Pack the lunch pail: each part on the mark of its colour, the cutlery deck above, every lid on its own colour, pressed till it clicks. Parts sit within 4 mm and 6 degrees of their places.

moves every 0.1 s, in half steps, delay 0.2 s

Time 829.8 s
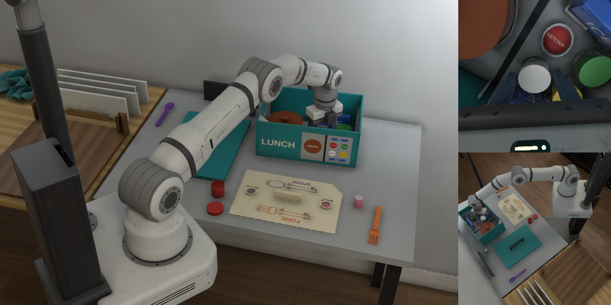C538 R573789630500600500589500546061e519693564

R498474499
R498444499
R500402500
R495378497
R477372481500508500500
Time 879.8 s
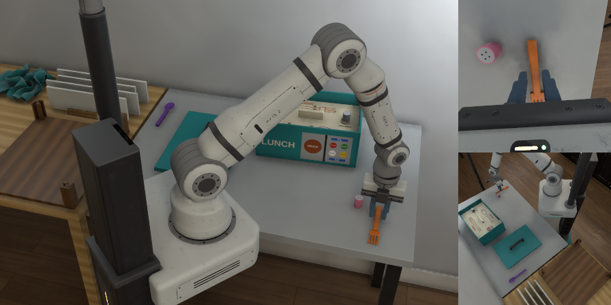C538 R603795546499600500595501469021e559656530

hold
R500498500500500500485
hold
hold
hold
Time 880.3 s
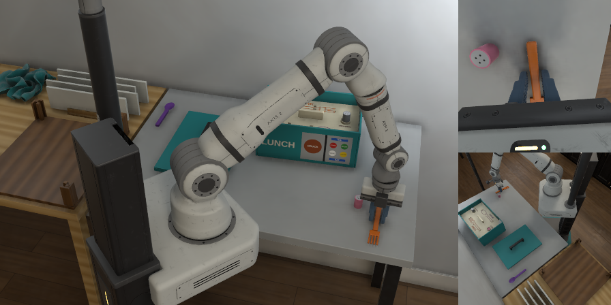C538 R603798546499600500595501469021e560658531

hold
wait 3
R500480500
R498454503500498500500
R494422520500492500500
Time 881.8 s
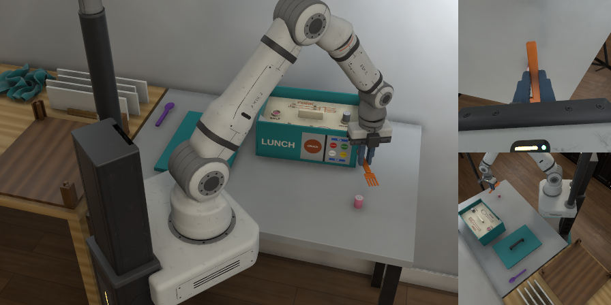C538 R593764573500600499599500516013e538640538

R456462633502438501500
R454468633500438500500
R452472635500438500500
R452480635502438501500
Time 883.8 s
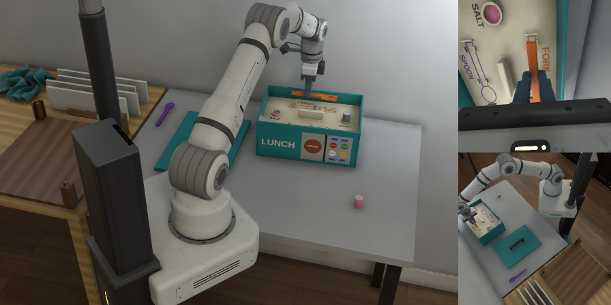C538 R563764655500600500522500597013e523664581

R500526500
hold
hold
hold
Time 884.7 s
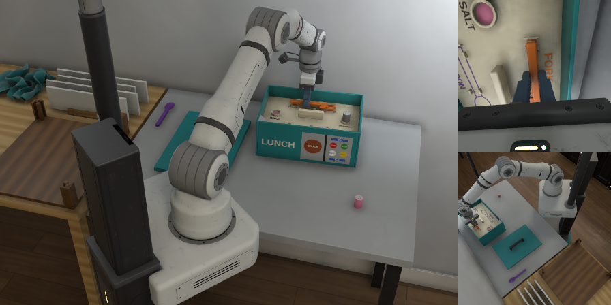C538 R563771655500600500522500598013e524668583

R498508499
R498508499
R500508500
R501508498
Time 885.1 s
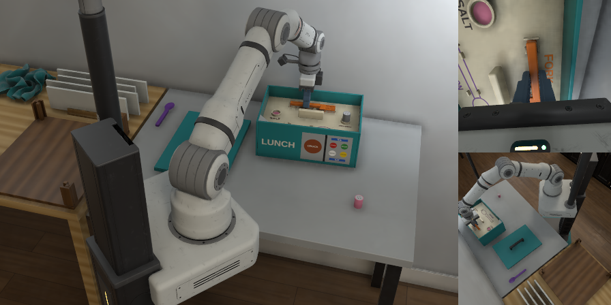C538 R563772655501600500521500598013e524669583

R501506498
hold
R500502500
hold
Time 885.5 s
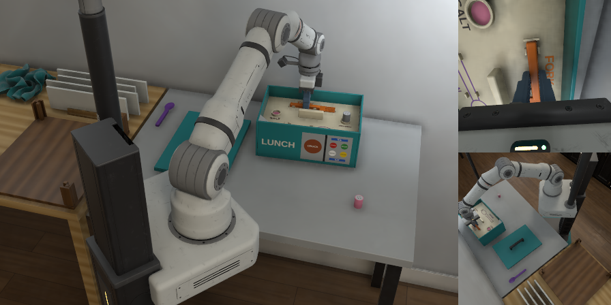C538 R563774655501600500522500598013e524669583

R500502500500500500511
hold
R500500500
hold
hold
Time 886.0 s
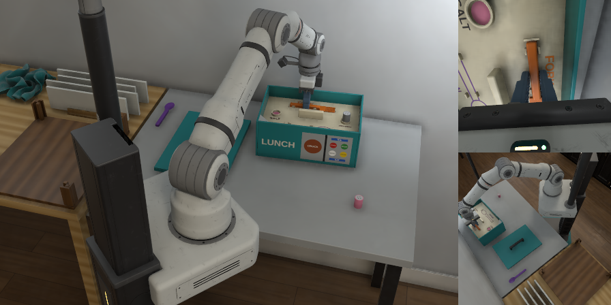C538 R563774655501600500522500598021e524669583

hold
hold
R500478500
R501452496500500500503
R507422476
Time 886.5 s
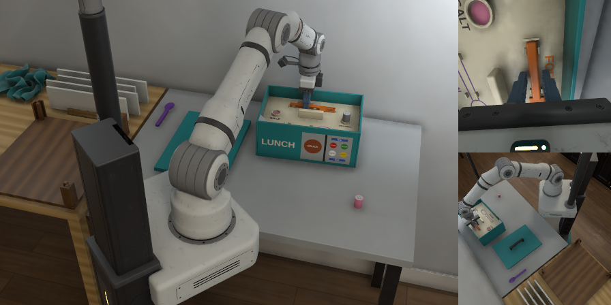C538 R563774655501600500522500598024e524669583

R514410449500502500506
R524420417
R532444391500502500505
R537474377
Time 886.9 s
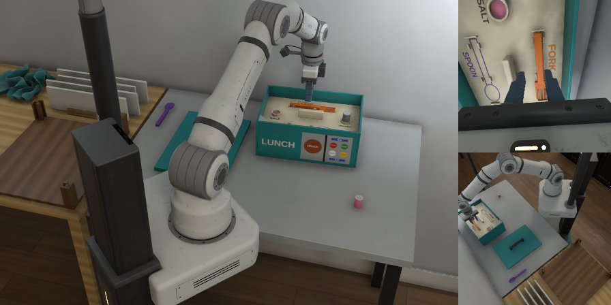C538 R564760650501600500522500598030e523660578

R539492371499504502504
R537510370
R537518370497504500503
R536528371498504499500
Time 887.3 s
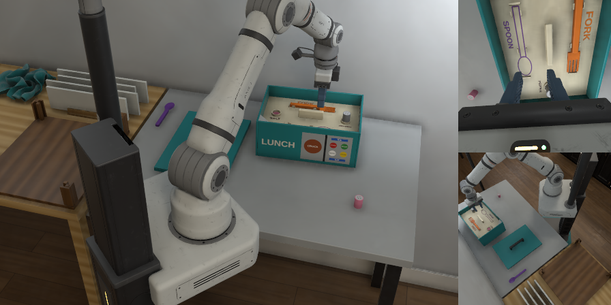C538 R571753627501600501524499597039e524645563

R536532374
R536540374500502500500
R537544377499504502500
R536550379
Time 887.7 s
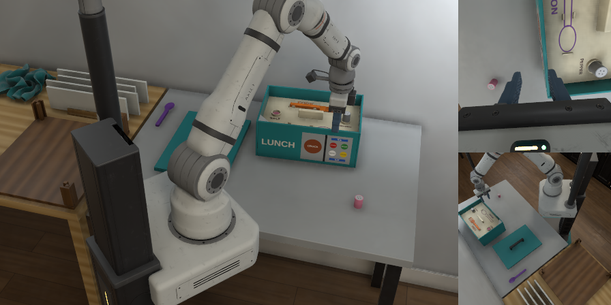C538 R579758601501600500526500597042e528639551

R535556383
R531562392500502500500
R526562406
R518554435
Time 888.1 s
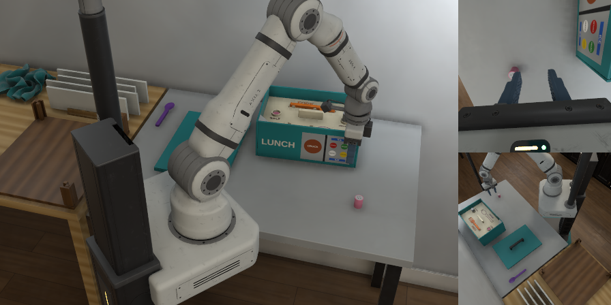C538 R586767579500600500528500596042e536640541

R512542462
R505524486
R501508496
hold
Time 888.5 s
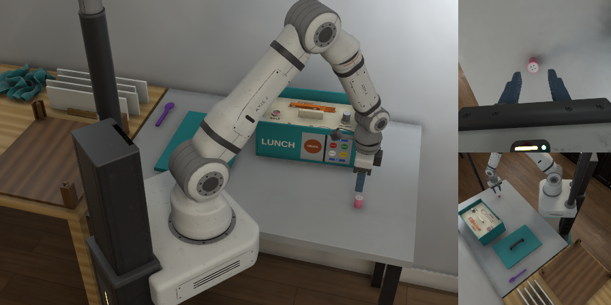C538 R591780561500600500529500596042e545644537

hold
R502526501
R503554500500500500489
R503566500
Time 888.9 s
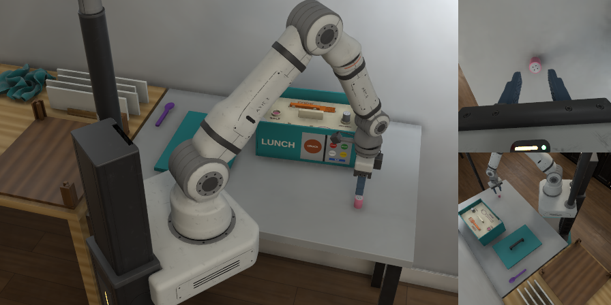C538 R591781561500600500528500596042e545645537

R501556498
R498534499
hold
hold
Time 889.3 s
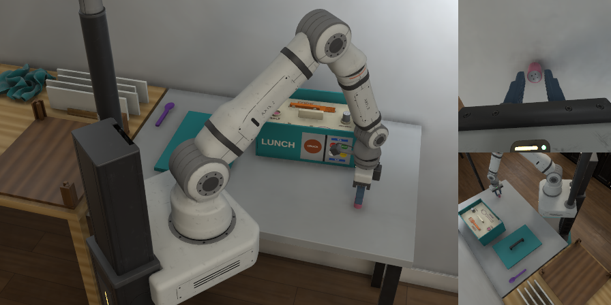C538 R592792561500600500528500596031e551652540

R500498500500500500482
hold
hold
hold
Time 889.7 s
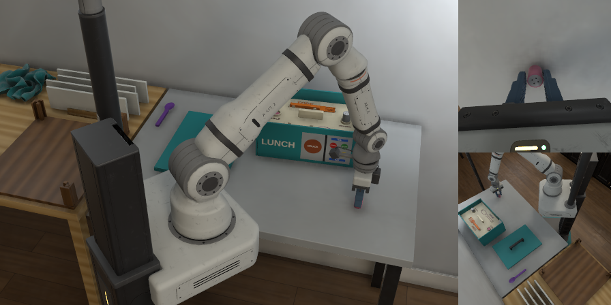C538 R592794561500600500528500596024e552654540

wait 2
R499480502
R497458505
R486430524
R471412545
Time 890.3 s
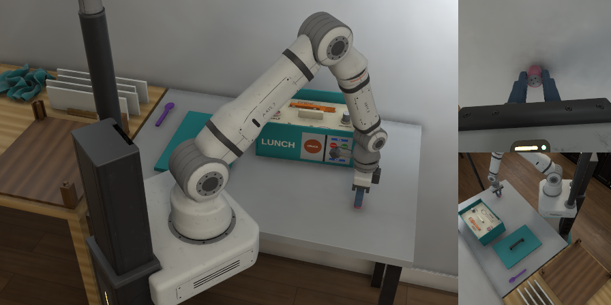C538 R592793561500600500528500596023e552653540

R455408571
R444414588500498500500
R439424599500496500500
R434432605
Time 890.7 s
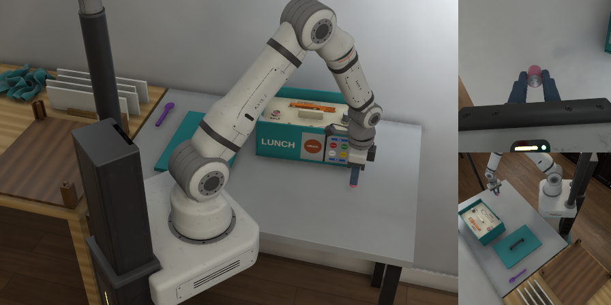C538 R587777569500600500528500596023e540642541

R432440609500498500500
R431446610500498500500
R430450612502496501500
R428456613
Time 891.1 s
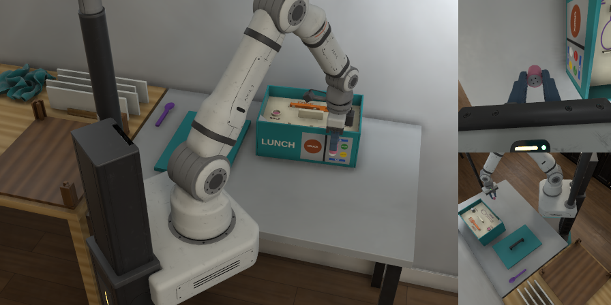C538 R573762590501600500527500596023e526636547

R427462615502496501500
R426468617
R425478618500498500500
R428486618500498500500
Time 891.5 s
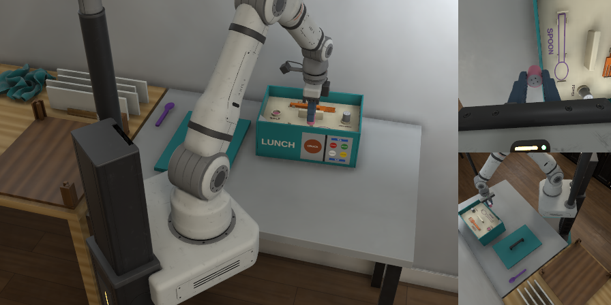C538 R558753613501600500524500597023e517635554

R430504612
R438522600502498501500
R458536568
R479540534
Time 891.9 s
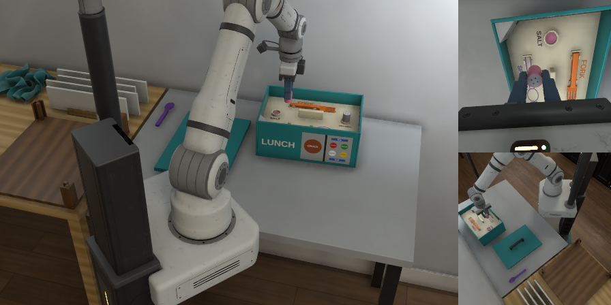C538 R543750637501600499523500597023e510641566

R493526510
hold
R500500500
hold
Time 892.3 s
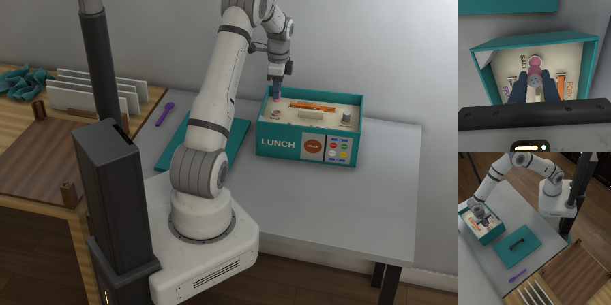C538 R537757646500600500522500598023e509647574

hold
hold
R501518498
R501538498
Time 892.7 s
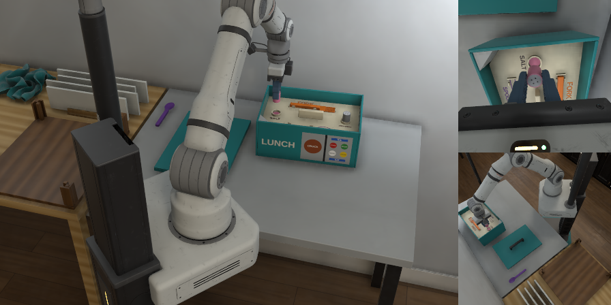C538 R537757646500600500522500597023e509647574

R501548498
R500542500
R500524500
R500510500
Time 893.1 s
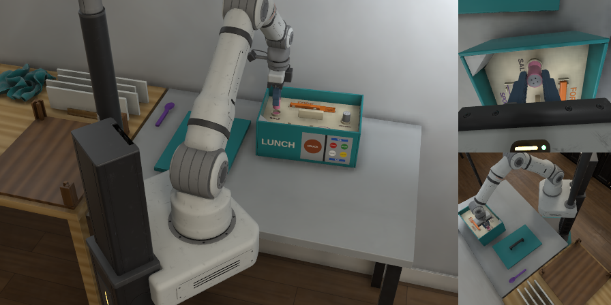C538 R537764646500600500522500597023e510650576

hold
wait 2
R500502497
R500504497
R500508500
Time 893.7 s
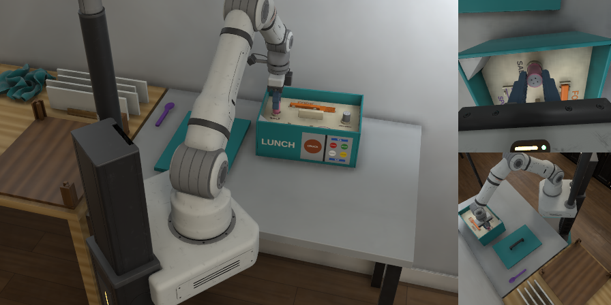C538 R537767646500600500522500597023e510652577

R500510500
R500510500
R500508500
R500508500
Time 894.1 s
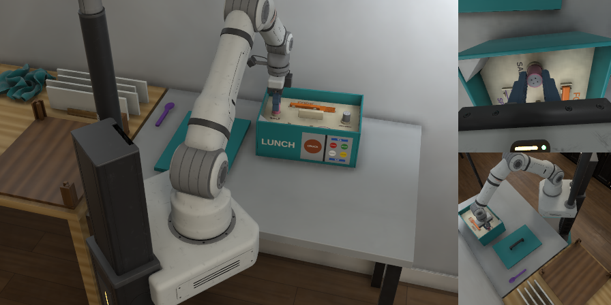C538 R537768646500600500522500598023e510652577

R500508500
hold
hold
R500502500500500500512
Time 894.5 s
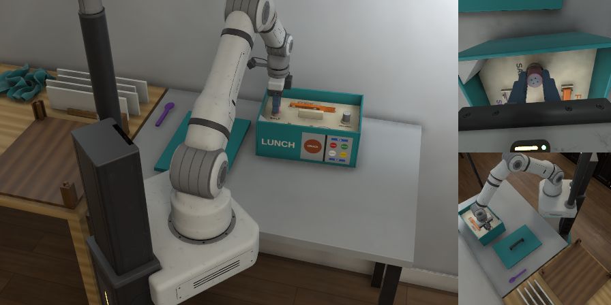C538 R537770646500600500522500598023e511653578

hold
hold
hold
hold
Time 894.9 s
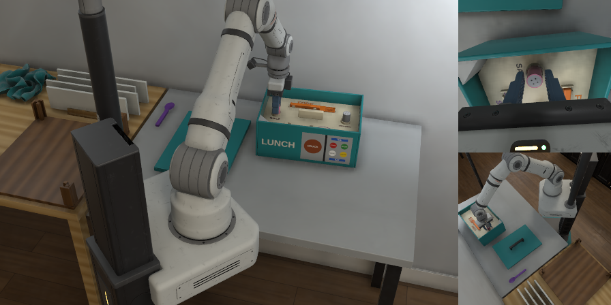C538 R537770646500600500522500597035e511653578

hold
R498476499
R493452503
R468432512500494500500
R436432521500484500500
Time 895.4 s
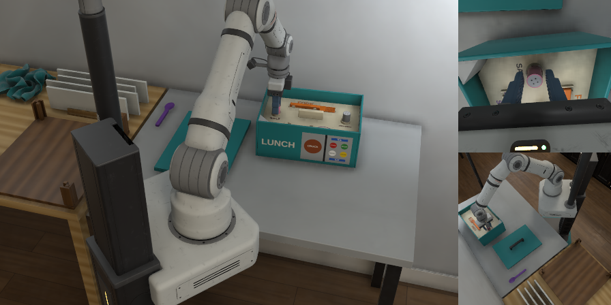C538 R537769646500600500522500598035e511653578

R402448532500466500500
R379472538500450500500
R368494542499440502500
R367506544499438502500
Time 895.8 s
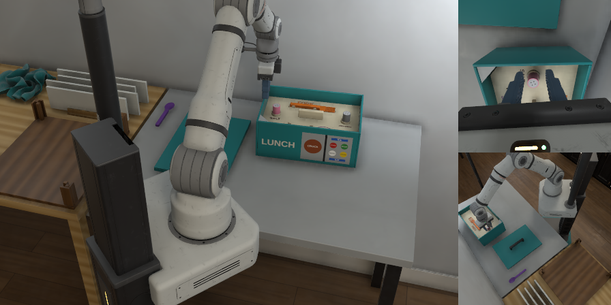C538 R525756650500600500511499599035e503647575

R367516544500436500500
R368522542500436500497
R368530542500436500500
R371534542500436503500
